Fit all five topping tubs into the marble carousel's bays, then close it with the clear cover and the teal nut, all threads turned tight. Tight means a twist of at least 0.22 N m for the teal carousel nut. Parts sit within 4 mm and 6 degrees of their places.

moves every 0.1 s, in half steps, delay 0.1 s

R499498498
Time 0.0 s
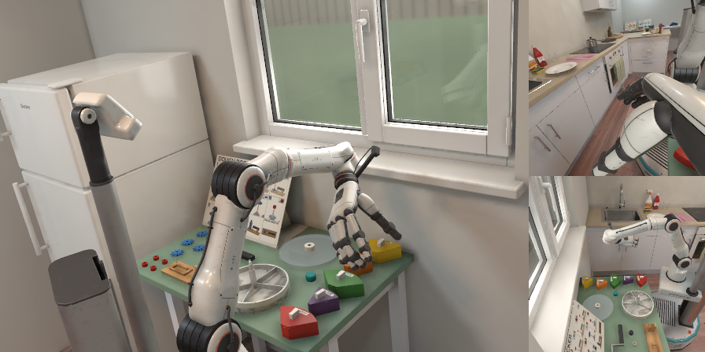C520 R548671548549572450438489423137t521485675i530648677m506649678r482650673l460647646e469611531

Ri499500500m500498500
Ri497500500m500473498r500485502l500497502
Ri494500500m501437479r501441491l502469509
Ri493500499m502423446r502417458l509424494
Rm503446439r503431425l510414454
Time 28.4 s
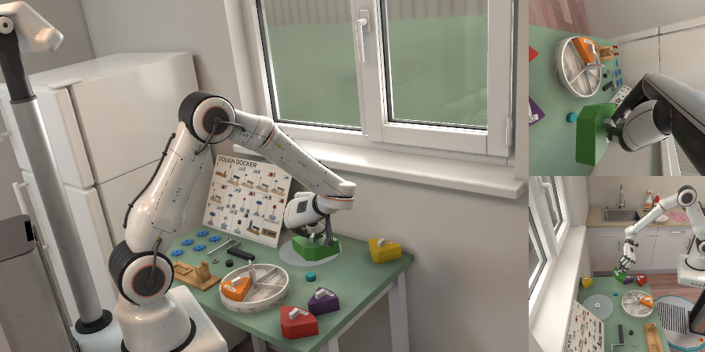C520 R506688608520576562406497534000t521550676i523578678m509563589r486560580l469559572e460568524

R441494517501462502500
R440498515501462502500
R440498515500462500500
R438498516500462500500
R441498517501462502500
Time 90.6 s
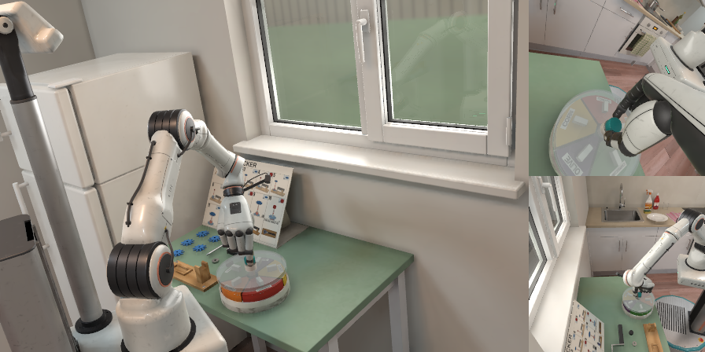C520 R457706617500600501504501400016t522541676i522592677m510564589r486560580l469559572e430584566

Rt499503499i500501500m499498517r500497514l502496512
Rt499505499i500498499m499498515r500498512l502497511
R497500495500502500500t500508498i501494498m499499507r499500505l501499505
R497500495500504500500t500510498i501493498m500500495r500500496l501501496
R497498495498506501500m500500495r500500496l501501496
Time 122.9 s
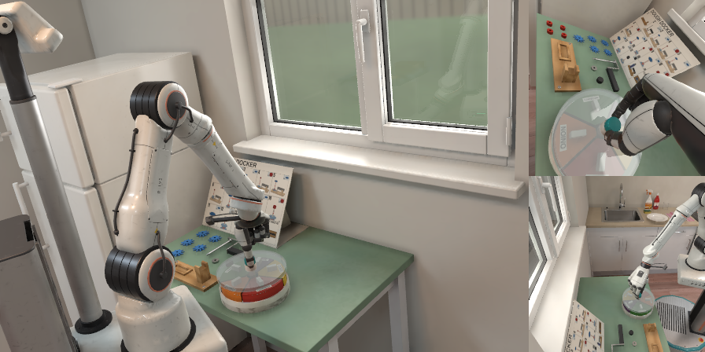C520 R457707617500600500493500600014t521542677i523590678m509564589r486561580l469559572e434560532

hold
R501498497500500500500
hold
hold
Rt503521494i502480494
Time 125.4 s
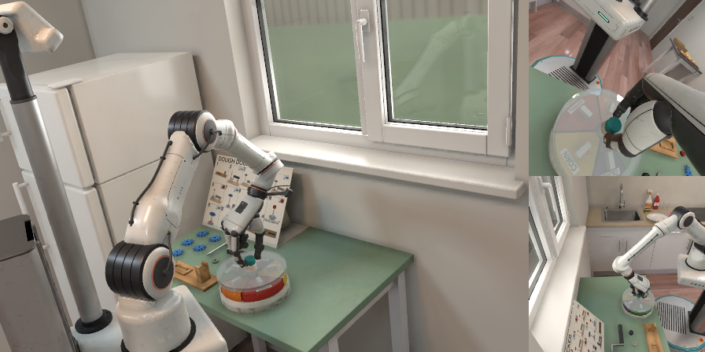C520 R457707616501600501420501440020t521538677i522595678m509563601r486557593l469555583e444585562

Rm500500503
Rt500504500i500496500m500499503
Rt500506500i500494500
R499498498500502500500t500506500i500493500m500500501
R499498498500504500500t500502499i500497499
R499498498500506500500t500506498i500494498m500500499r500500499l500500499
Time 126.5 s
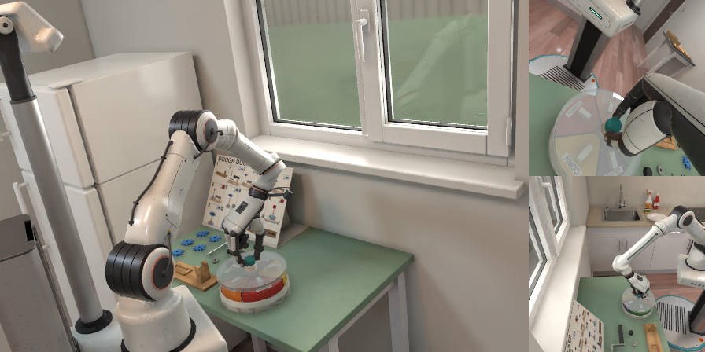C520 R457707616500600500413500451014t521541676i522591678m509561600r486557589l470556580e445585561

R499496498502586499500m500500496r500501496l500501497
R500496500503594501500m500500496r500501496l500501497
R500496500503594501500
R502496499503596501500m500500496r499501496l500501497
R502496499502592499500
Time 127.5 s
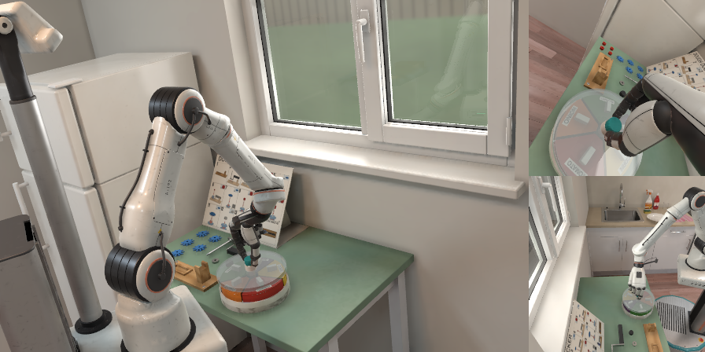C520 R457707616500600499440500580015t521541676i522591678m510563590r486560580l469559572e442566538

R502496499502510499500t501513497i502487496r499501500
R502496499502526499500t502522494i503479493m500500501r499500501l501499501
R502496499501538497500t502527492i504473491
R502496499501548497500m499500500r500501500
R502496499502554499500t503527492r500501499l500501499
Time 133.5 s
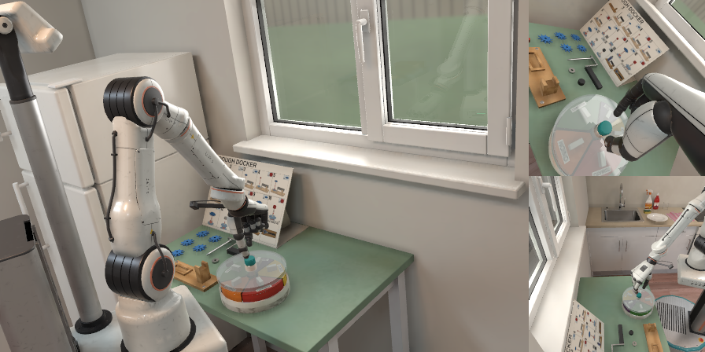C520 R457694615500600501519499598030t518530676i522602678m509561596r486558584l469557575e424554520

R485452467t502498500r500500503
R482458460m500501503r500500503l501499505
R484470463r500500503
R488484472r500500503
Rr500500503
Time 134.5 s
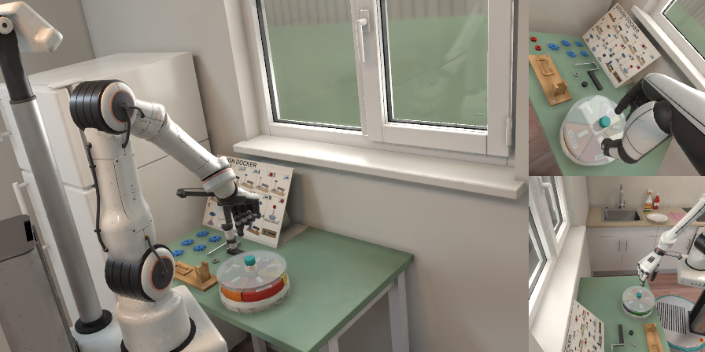C520 R452682605500600500519500598038t522525676i521607678m509562605r486557593l470555584e415551502

hold
hold
hold
hold
hold
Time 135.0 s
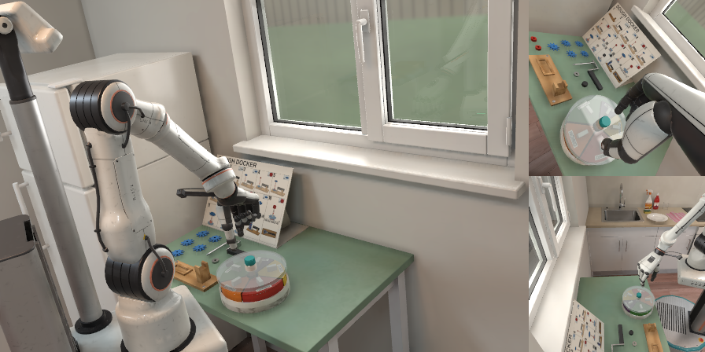C520 R452682605500600500519500598038t522525676i521607678m509562605r486557593l470555584e415551502

hold
hold
hold
hold
hold
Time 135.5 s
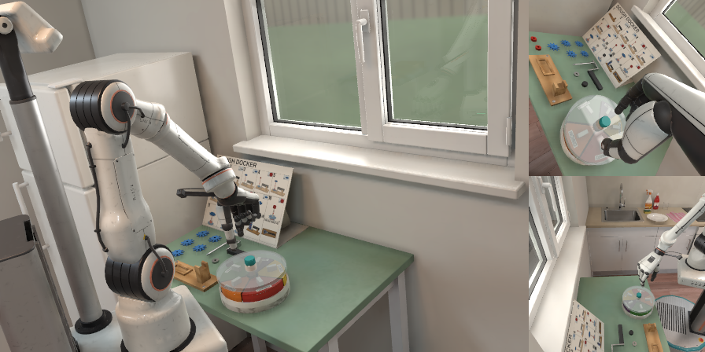C520 R452682605500600500519500598038t522525676i521607678m509562605r486557593l470555584e415551502

done
